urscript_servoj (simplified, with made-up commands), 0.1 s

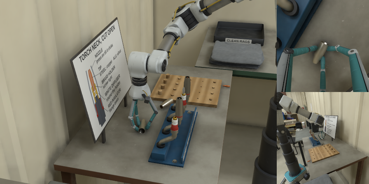R joints 49 38 -76 95 57 -81 80, 543 -178 15, 0 0 -100, 91 -40 0, 31, tips 0 -25 200, 17 9 199, -19 11 199. Torso joints 502. Base. Camera 831 1052 869, -20 -86 -48, -97 24 -2
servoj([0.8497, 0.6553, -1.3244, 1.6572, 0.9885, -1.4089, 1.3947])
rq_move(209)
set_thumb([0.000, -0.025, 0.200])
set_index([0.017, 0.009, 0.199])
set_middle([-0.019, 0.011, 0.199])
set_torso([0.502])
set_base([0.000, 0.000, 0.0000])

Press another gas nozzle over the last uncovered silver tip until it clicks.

servoj([0.8486, 0.6536, -1.3251, 1.6527, 0.9873, -1.4069, 1.3930])
rq_move(231)
set_thumb([0.000, -0.018, 0.198])
set_index([0.016, 0.005, 0.198])
set_middle([-0.018, 0.007, 0.198])
set_base([0.000, 0.000, -0.0002])
